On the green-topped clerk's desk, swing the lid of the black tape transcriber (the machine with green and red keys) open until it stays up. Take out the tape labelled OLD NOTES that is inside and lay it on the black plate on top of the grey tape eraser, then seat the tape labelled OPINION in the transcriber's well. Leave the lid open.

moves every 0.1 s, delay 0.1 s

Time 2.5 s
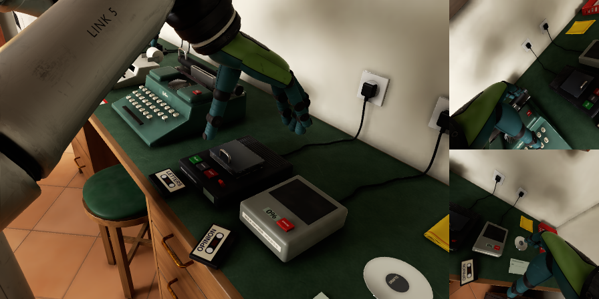C533 R510554350500600501595500532096t515488623i521606624m504606625r487607622l472604602e450535270 L470558467500600500405500468096t515512623i521394624m504394625r487393622l472396602e382546503

hold
Lm500502500
Li498500500m500519499r500511501l500502501
Li496500500m500544485r500542494l502524507
Li495500500m502554462r502563467l506554496
Lm502539457r503549448l507560467
Li498500500m502516471l505536455
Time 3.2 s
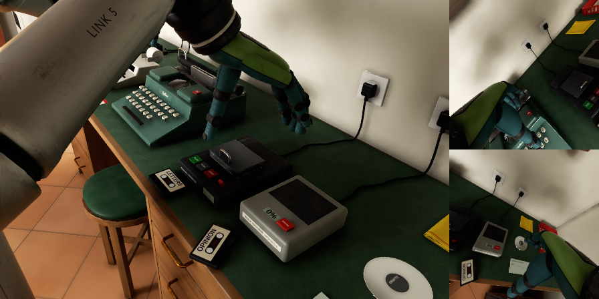C533 R510554350500600501595500532096t515488623i521606624m504606625r487607622l472604602e450535270 L470558467500600500405500468080t515512623i517394624m504441607r488440612l475426609e382546503

Ll501509467
Lm500501494r500500496l500499486
Lm500500495r500500498l500499496
Lr500499496l500499497e502505498
Lr500500498e504512495
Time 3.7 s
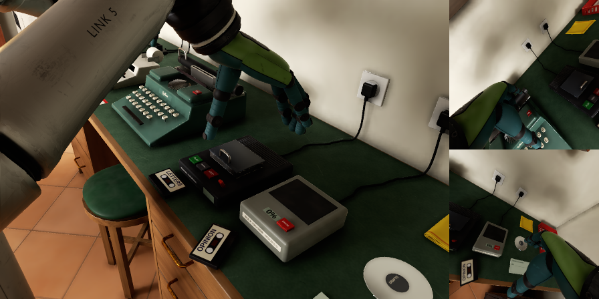C533 R510553350500600501595500532096t515488623i521606624m504606625r487607622l472604602e450535270 L470558467500600500405500468072t515512623i515394624m506457575r490461570l479461562e382546503

Lr500500498e507518493
Lr500499499e508519492
Lr500499499e509520491
R499500499 L500502499t500497501i500502501e509519491
R492500494 L504506492501499499500t500492502i500508502e507510495
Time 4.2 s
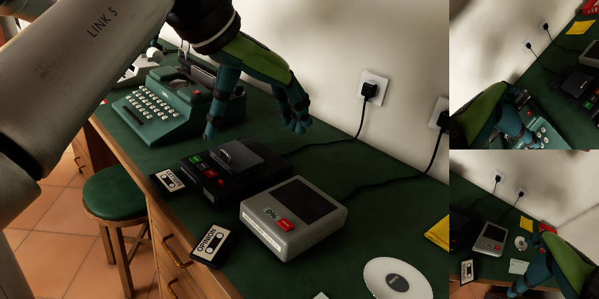C533 R510553350500600500595500532096t515488623i521606624m504606625r487607622l472604602e450535270 L470558467500600500405500468072t515512623i515394624m506457574r490460566l478461560e385555500

R484500487 L508511485501497497500t500489501i500512501
R478500482 L511514479502497496500t500488500i500511500
R475501480 L512517478503496496500t500490500i500507499
R474501480 L513518477503496495500t500490500i500508500
R474500480 L513517476502496495500t500488500i500512500
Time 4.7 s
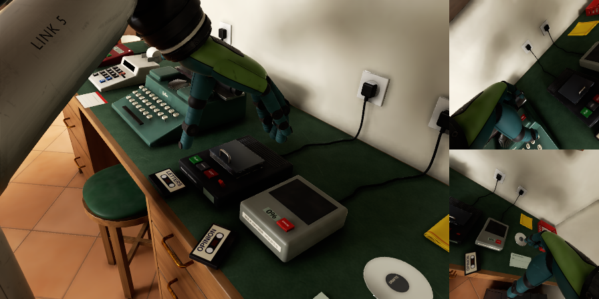C533 R501554343501600500595499531096t515488623i521606624m504606625r487607622l472604602e445536262 L474564459505600503407506464049t515497624i515410625m506457574r490460566l478461560e390555499

R474500480 L513517476502497495500t500489500i500511500
R474500479 L513517477502497495500t500500499i500500499
R474500479 L512518477502496496500t500489499i500510499m500500499r500500498l501500499
R474500480 L512518477502496496500t500501500i500503500m500499500r500500499l501500500
R475500480 L513518476502496496500t500497500i500503500m500500501r500500501
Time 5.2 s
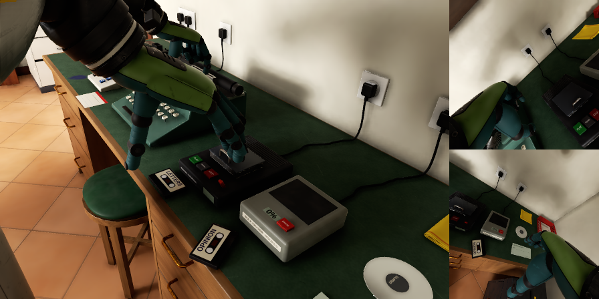C533 R487553332501600500595499531096t515488623i521606624m504606625r487607622l472604602e434537250 L481573447513599508411515458031t515485624i515422625m506457574r490460566l479461559e402554498

R475500480 L512519476502496496500t501488498i501512498m500500499r500500499l500500499
R478500482 L512518476502497495500t500499500i499500500m500500501r500500501l500501500
R483500487 L512518477502497495500t499502501i499497501e512532470
R490500493500500501500 L512519477503496496500t499505501m500500501r500500501l500500501
L512519477503496496500i500498500
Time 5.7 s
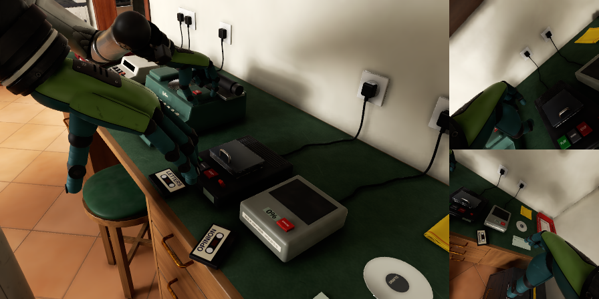C533 R475553322501600500595499532096t515488623i521606624m504606625r487607622l472604602e422537239 L489583434521597512415525453023t515480624i515427625m506457574r490460566l479461559e412571484

R500500500 L512520479502497496500
L512522481502497496500
L512525485502497496500
L511527489501498497500
R500500500 L508526495500499498500
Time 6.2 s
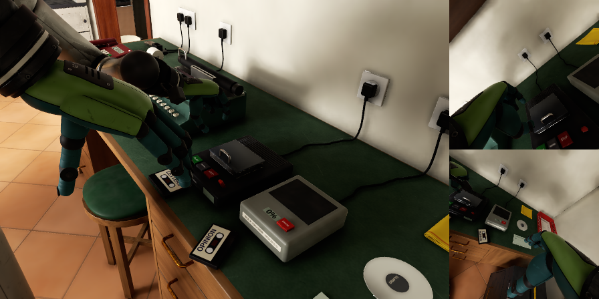C533 R474553322500600500595500532096t515488623i521606624m504606625r487607622l472604602e422536239 L496594424527594518421533448026t515481624i515425625m506457574r490460566l479461560e417581471

L506523498
L504514500
L502506501
hold
hold
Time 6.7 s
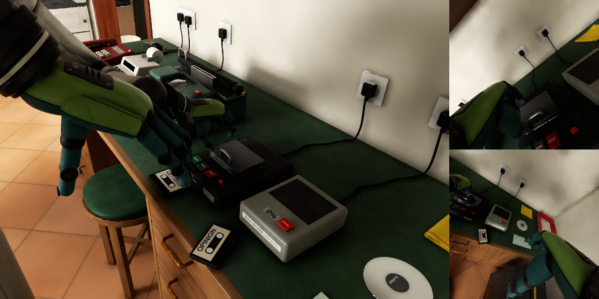C533 R474553322500600500595500532096t515488623i521606624m504606625r487607622l472604602e422536239 L499604422529594519422534448026t515481624i515425625m506457574r490460566l479461560e415584468

hold
L502508501t500494500i500505500
L503516503i500511500e498499502
L504519504t500495500i500507500
L504517504501500500500t500496500i500505500
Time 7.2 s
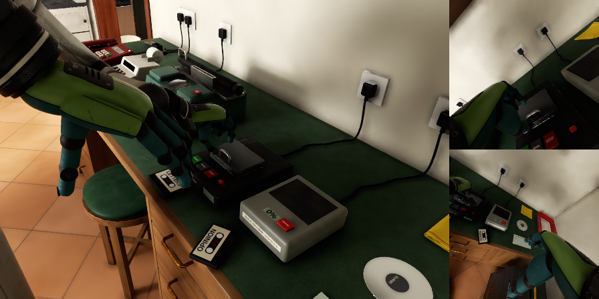C533 R474553322500600500595500532096t515488623i521606624m504606625r487607622l472604602e422536239 L500609424528594519422534448016t515476624i515433625m506457574r490460566l479461560e414584469

L503515503t500496500i500503500
L503512502t500498500i500501500
L502507502t500495499i500506499m500500499r500500499l500500499
Lt500498500i500501500m500499500l501500500
Lt500496499i500504499
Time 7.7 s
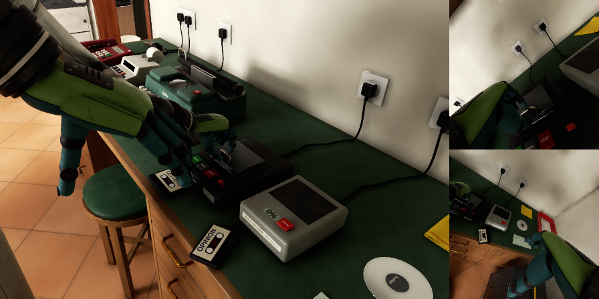C533 R474553322500600500595500532096t515488623i521606624m504606625r487607622l472604602e422536239 L501614425528594519422534448009t515471624i515437625m506457574r490460566l479461559e413584469

Lt500499500i500501500m500500501l500500501
Lt500497500i500504500
Lt500497501
Lt500497500i501504500
Lt500496500i501504500l500500499
Lt499495500i500504500
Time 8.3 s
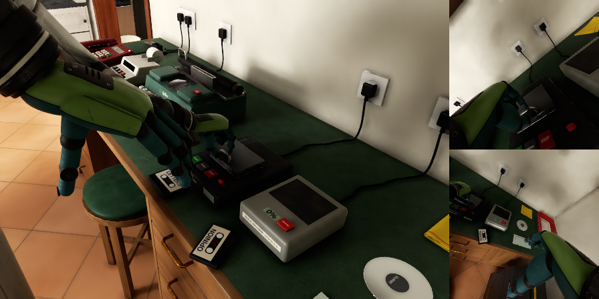C533 R474553322500600500595500532096t515488623i521606624m504606625r487607622l472604602e422536239 L501614425528594519422534448003t515467624i516442625m506456575r490460566l479461560e413584469

Lt500496500i500504500
Lt500495500i500504500r500500501
Lt500497499i500502499
Lt501491497i502508497m500500498r500500499l501500499
Lt502485494i503514494m500500497r500500497l501500497
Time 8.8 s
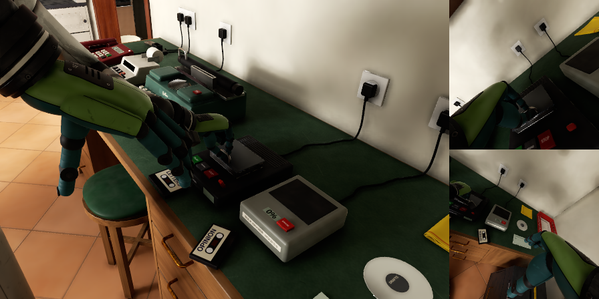C533 R474553322500600500595500532096t515488623i521606624m504606625r487607622l472604602e422536239 L501614425528594519422534448000t515462625i516445626m506456575r490460566l478461559e413584469

Lt502484494i503516493m500500497
Li502517493m500500497r500500497l501500497
Lm500500497r500500497
Lm500500497r500500497l500500498
Lm500500497r500500497l500500498
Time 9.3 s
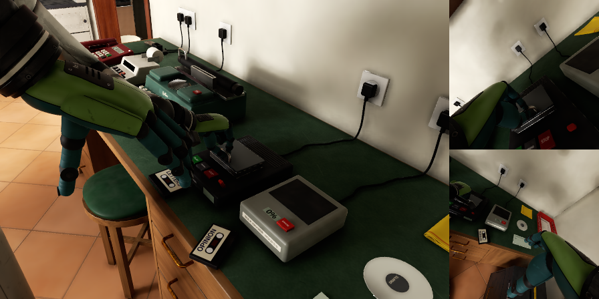C533 R474553322500600500595500532096t515488623i521606624m504606625r487607622l472604602e422536239 L501614425528594519422534448000t515460624i516447625m506456569r491460561l479461555e413584469

hold
L500499500499500500500m500500497r500499497l500499498
L503492502497500504500
L506484504495500508500m500500497
L510479506493500510500r499499499l500499499
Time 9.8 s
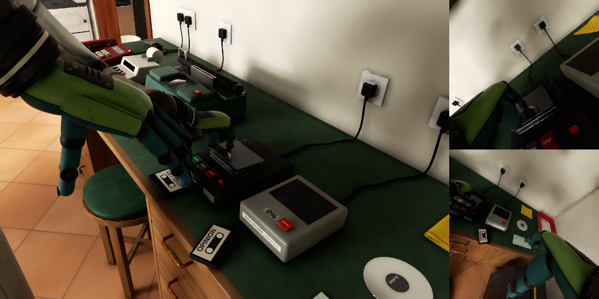C533 R474553322500600500595500532096t515488623i521606624m504606625r487607622l472604602e422536239 L502612425525595517421530447000t515460624i517447625m506456565r491459557l479460552e414584469

L513478508492500511500
L515479510492500511500m500499498r499499499l500499499
L517482511492500511500e521488501
L519485512492500513500
L521487514491500514500r500498499
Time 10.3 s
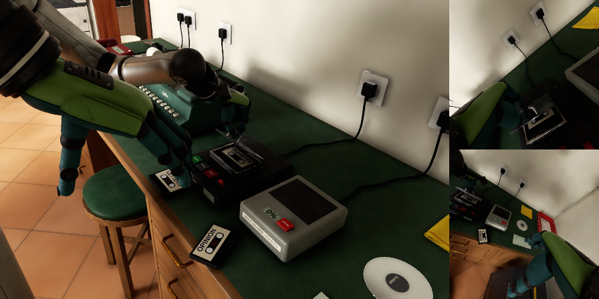C533 R474553322500600500595500532096t515488623i521606624m504606625r487607622l472604602e422536239 L509602430504600503417505444000t515460624i517447625m506455563r490458556l478459551e422579470

L522490514489500516500
L523493515488500518500
L524496515487500518500
L524499515487500518500
L521502513489500516500
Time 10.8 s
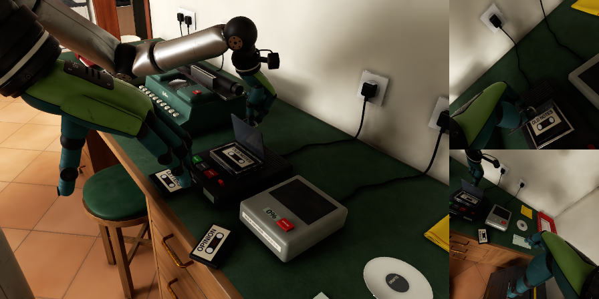C533 R474553322500600500595500532096t515488623i521606624m504606625r487607622l472604602e422536239 L520599438472594481422466447000t515459624i517447625m506455562r490457556l478459551e437572466

L518504511491500513500
L512502507494500508500
L506500503497500503500
hold
hold
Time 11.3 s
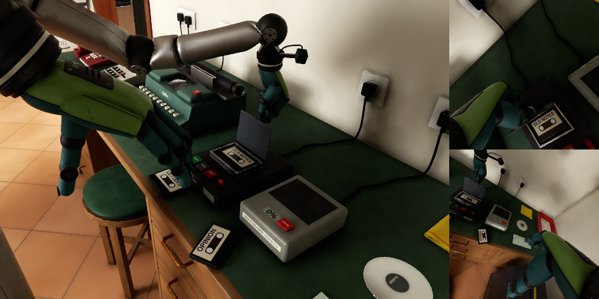C533 R474553322500600500595500532096t515488623i521606624m504606625r487607622l472604602e422536239 L525601441456584470430446453000t514459623i517447625m506455562r490457556l478459551e447565460

hold
L502499500t501493498i501508497
Lt500501500i500501500
L503500500i500499500
Lt500501500i500499500
L501501501t501501499i500498499
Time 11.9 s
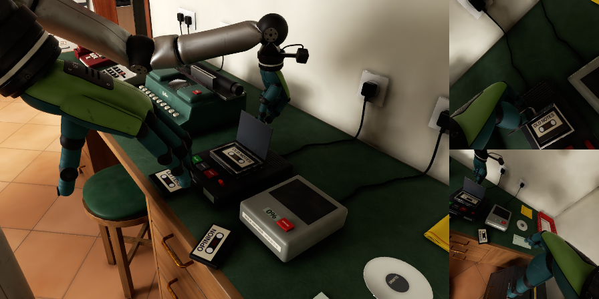C533 R474553322500600500595500532096t515488623i521606624m504606625r487607622l472604602e422536239 L526601441456585470429447453000t514462624i516445626m506455562r490457556l478459551e448565460

Lt501502499i500498499
Lt501505500i499494500m500501504r500502504l500500502
Lt501506501l500501503
Lm500501508r500502507l501502506
Lt500504501m500500505
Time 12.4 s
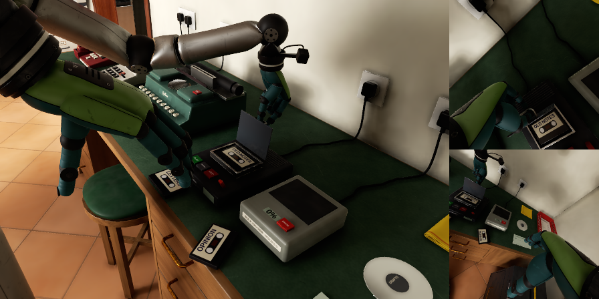C533 R474553322500600500595500532096t515488623i521606624m504606625r487607622l472604602e422536239 L527601442457585470429447453004t515467624i516439625m506456566r490459559l478459554e448565460

Lm500500503r500500503l500500503
Lm500500502r500500502l500500502
L500497500t500506500i500496500m500500502r500500502l500500502
L501489501501500499500t500513500i500490500m500500502
L500480500504499496500t500520499i499486500m500500502r500500501
